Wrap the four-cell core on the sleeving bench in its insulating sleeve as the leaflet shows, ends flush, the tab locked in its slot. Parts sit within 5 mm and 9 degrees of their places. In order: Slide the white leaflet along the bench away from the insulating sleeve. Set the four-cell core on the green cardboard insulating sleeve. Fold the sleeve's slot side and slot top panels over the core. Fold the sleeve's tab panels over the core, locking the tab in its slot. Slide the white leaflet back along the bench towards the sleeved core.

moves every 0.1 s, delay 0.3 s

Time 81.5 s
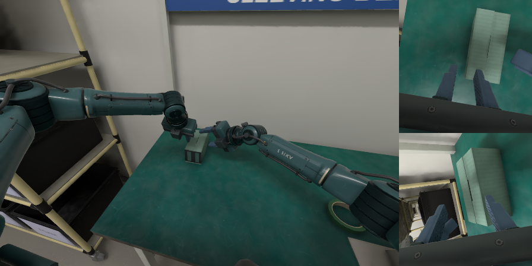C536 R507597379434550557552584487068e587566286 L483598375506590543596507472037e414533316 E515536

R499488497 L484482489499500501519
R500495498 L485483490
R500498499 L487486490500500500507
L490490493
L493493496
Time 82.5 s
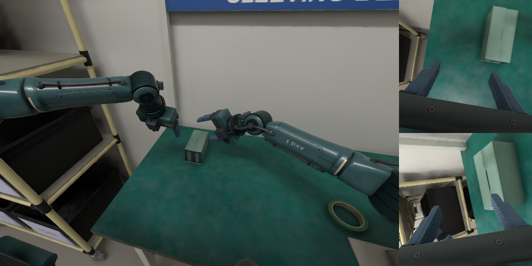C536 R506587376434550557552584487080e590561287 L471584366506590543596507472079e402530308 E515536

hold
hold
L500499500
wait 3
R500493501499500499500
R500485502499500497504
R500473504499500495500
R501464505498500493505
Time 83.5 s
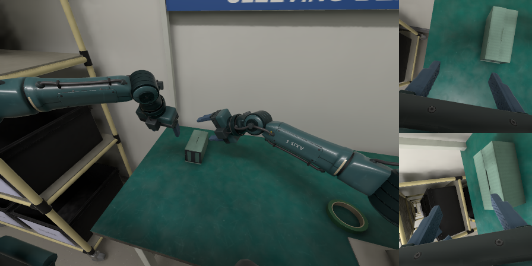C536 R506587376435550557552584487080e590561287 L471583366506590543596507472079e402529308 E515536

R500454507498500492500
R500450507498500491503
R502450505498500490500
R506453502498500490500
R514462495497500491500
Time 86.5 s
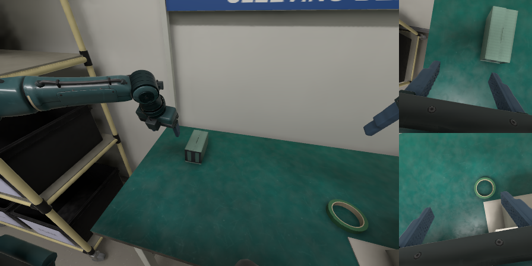C536 R600545309509592538597501476109e634528233 L471583366506590543596507472079e402529308 E515536

E498500
E482500
E452500
E418500
E393500
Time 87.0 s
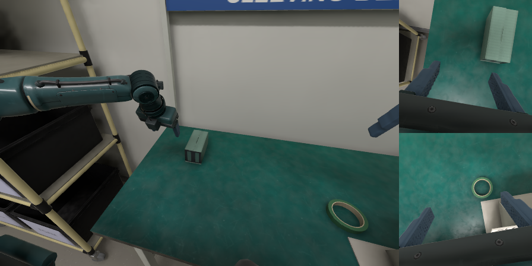C536 R599545310509592538597500476109e633528234 L470583366506590543596507473079e401529307 E514536

E386500
E400499
E431499
hold
hold
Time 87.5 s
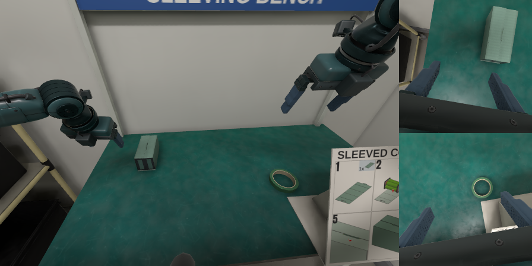C536 R553545344491592538598500521109e617528291 L412583338486590541598507518079e376529255 E488536

hold
hold
hold
hold
L505501500499499498500
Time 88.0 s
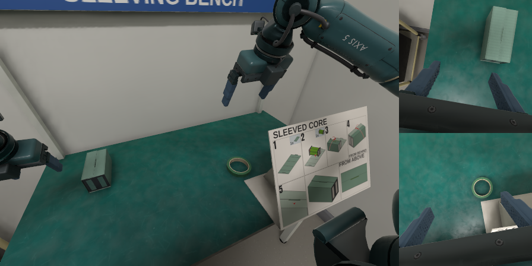C536 R531545352485592536592500539109e604528311 L394583320479590538593507535079e373529232 E478536

L511501499497497497500
L519501499495494495500
L527501500494492492497
L533502499493490490500
L537502499492489489500
L539501499492489488500e512495523
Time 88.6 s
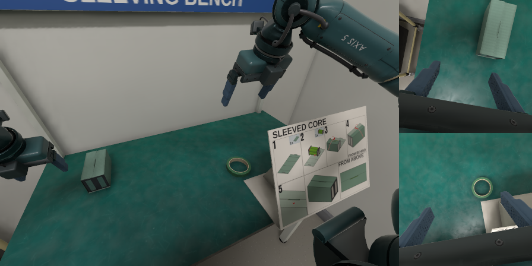C536 R531545352485592536592500539109e604528311 L401584320483594531591502542076e375528237 E478536

L539501499492489488500
L538501499492489488500
L539501499491489488496
L539501500491489489500
L539500500492489489497
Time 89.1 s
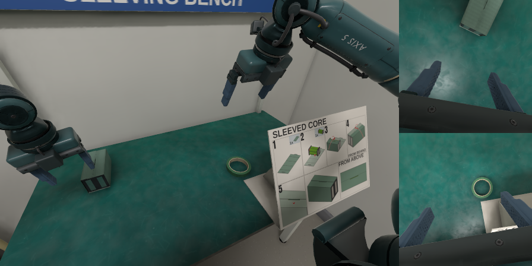C536 R531545352485592536592500539109e604528311 L422584319499599515579491560076e381527249 E478536

L538501499492489488500e512502517
L539501499492489488500
L539500500492488488500
L539499500492489488497
L539500501491489489500
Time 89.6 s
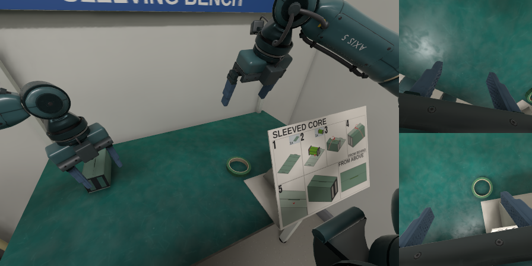C536 R531545352485592536592500539109e604528311 L442585319519598501563487577072e388528259 E478536

L539500501492489489500
L539500501492489488500
L539499500492489488497e510507510
L539499500492488488500
R500500500 L539498501492488489500
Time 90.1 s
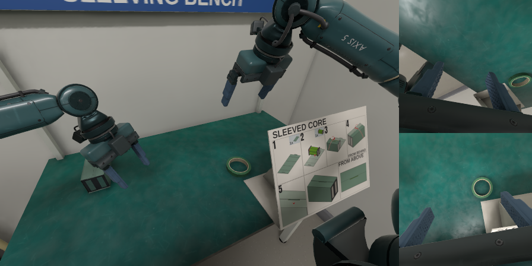C536 R531545352485592536592500539109e604528311 L463585320539592493543489590069e394534266 E478536

L539498502492489488500
L539499502492489488500
L539499501492489488500
L538499501492489488496
L539499502492488488500
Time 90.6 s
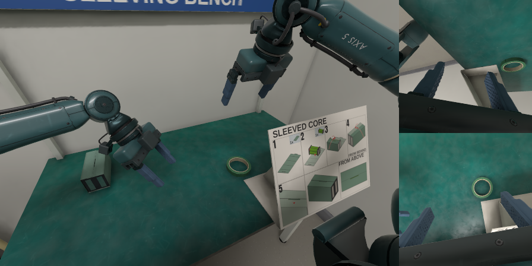C536 R531544352485592536592500539109e603527311 L484584321560579490521496598066e400538272 E478536

L539498502492488488500e512510508
L538498502492489489500
L538498502492489489500
L538498503492488488500
L538498502491488488496
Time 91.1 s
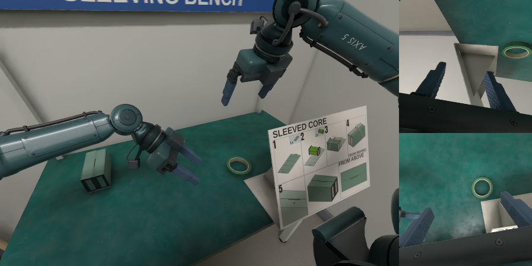C536 R531545352485592536592500539109e604528311 L504583322577564494501509600062e406545276 E478536

L538498502492489488500
L537498503492489488495
L536498504492489488500
L536498504492488489500
L533500504492488489500
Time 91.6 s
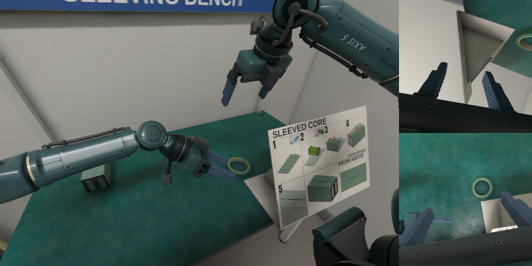C536 R531545352485592536592500539109e604528311 L525582323589545502484526595056e414553280 E478536

L529503504492489488500
L523505505492489489500
L517505505493490491500
L512504503495493493500
L507504502497496495500
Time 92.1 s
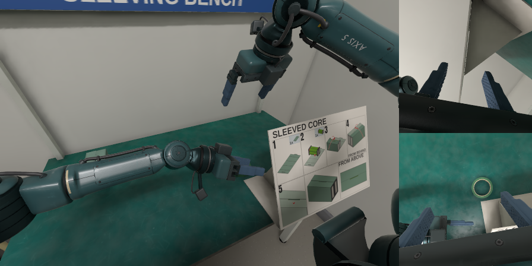C536 R531545352485592536592500539109e604528311 L541583326595527516473544585056e423561282 E478536

L504502501
L501500501500499500500
hold
hold
L504502501
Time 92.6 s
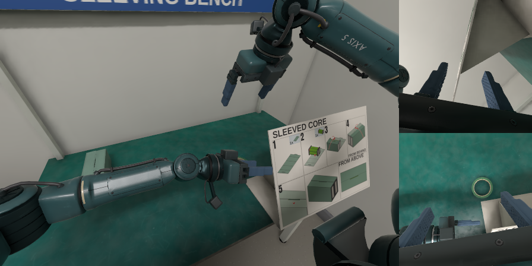C536 R531545352485592536592500539109e604528311 L545584327595521522470551581056e426565281 E478536

L510503502500500500497
L517504504
L522504505500500500494
L525505506
L526506505500500500497
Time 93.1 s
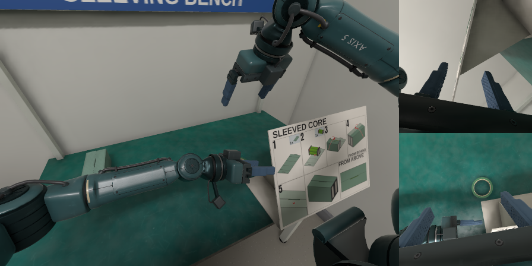C536 R531545352485592536592500539109e604528311 L549585328595521522470551581053e430565282 E478536

L524506505
L521505504
L515503504
L510502502
hold
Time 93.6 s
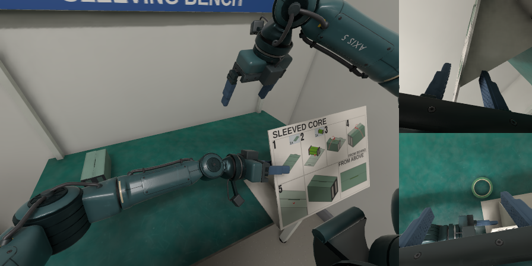C536 R531545352485592536592500539109e604528311 L561588331595521522470551581047e444569283 E478536

hold
hold
L500500501500500500460
L500500500500500500460
L500500500500500500460
L500500500500500500464
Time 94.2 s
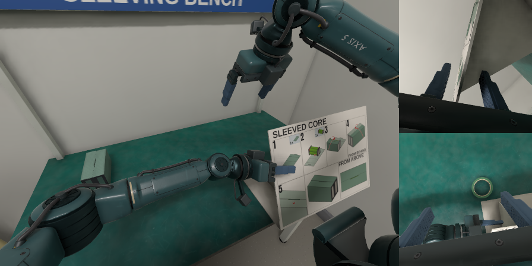C536 R531545352485592536592500539109e604528311 L564589331595521522470551581047e447570283 E478536

hold
hold
hold
hold
hold
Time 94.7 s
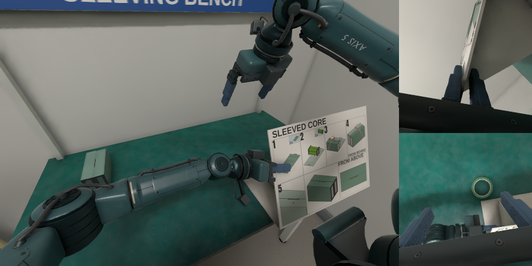C536 R531545352485592536592500539109e604528311 L564588331595521522470551581004e447569283 E478536

hold
L496502498
L491502496
L483502493
L475502490
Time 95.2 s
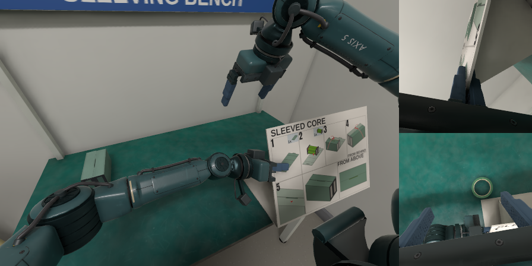C536 R531545352485592536592500539109e603528311 L563588331595522522470550581003e446569283 E478536

L467502487
L461503484499499500500
L458503482
L456503481
L455503481499500500500
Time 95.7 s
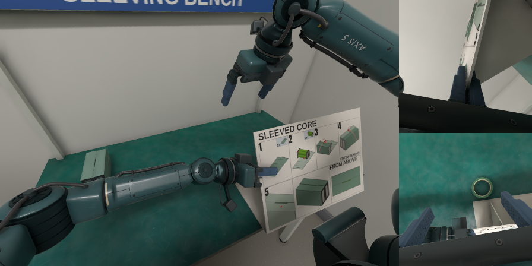C536 R531545352485592536592500539109e604528311 L550588326595521523469550581003e430566282 E478536

L455503481
L455503481e457501476
L455503481
L455503481499499500500
L456503481
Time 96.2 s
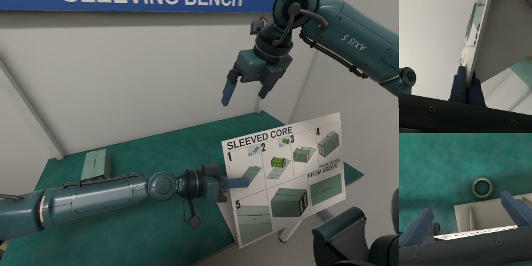C536 R531545352485592536592500539109e604528311 L527588316595521523469550581003e408565273 E478536

L455503481
L456502480
L456502481499499499500
L456502481
L456502481
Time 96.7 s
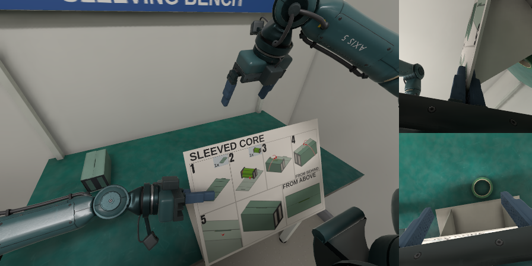C536 R531545352485592536592500539109e604528311 L505588306595522524468550581003e389568255 E478536

L455502481499499499500
L455502481
L456502481
L456502481
L456502482
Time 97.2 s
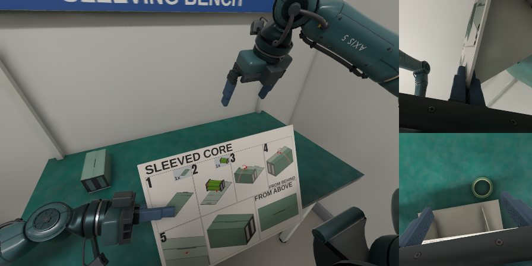C536 R531545352485592536592500539109e604528311 L482588296595521525468550580003e377570230 E478536

L456502484499498499500e491482460
L457502487e494482466
L459502492
L461502497
L464502503
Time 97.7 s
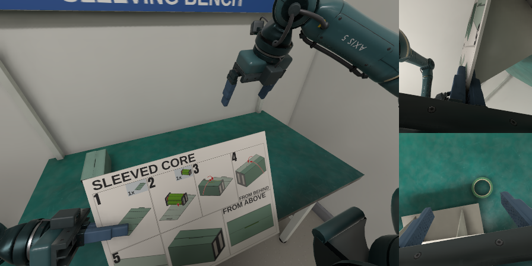C536 R531545352485592536592500539109e603528311 L460588287595521525468550580003e372564209 E478536

L468502507
L473502508
L477502508
L484502506
L489502505499498500540
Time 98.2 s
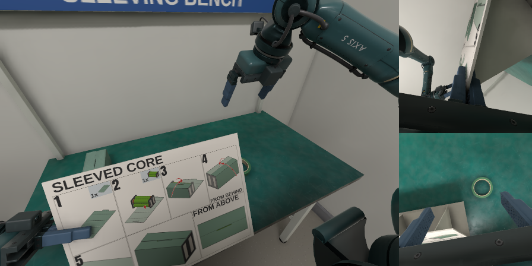C536 R531545352485592536592500539109e603528311 L443589288595521525468550580003e372560204 E478536

L493502503499498499540
L496501502500499499539
hold
hold
hold
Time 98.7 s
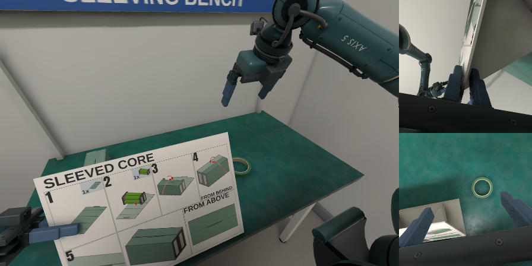C536 R531545352485592536592500539109e604528311 L438589289594521526467551580023e372560204 E478536

hold
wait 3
L495499498
L489498497500500500507
L479496494
L471493492500500500512
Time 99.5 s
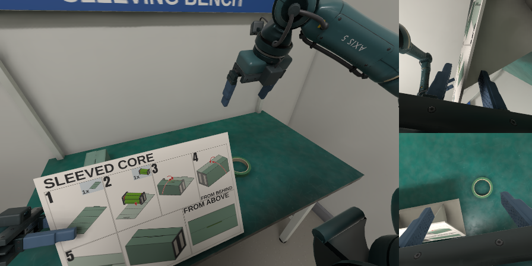C536 R531545352485592536592500539109e604528311 L438589289594521526467550580044e372560203 E478536

L465490491
L462487490500500500510
L461483490
L461480490500500500509
L464479490
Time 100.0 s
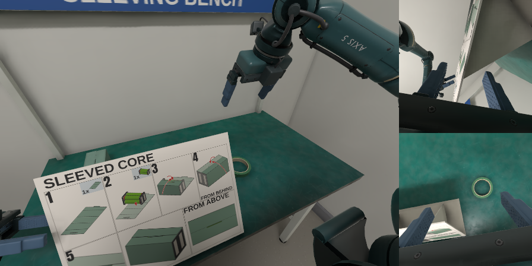C536 R531545352485592536592500539109e604528311 L424585285594521526466550580063e371555198 E478536

L469481491500500500503
L477486494
L485491497
L493495499
hold
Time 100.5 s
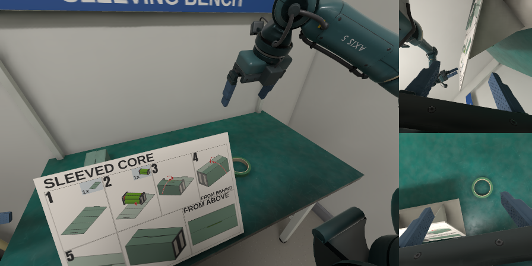C536 R531545352485592536592500539109e604528311 L406575280594521527466550579080e371550194 E478536

hold
hold
hold
hold
hold
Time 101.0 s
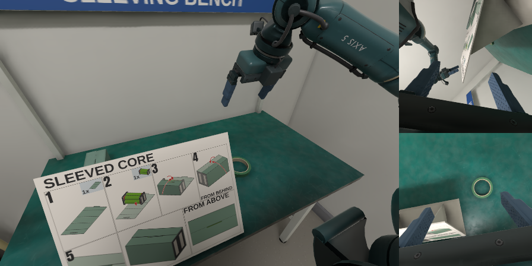C536 R531545352485592536592500539109e604528311 L403573279594521527466551579080e371550194 E478536

hold
hold
hold
hold
hold
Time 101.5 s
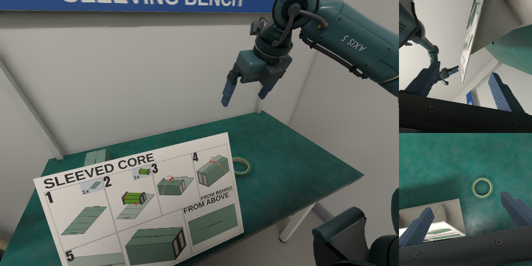C536 R531545352485592536592500539109e604528311 L403573280594521526466551579080e371550194 E478536

done
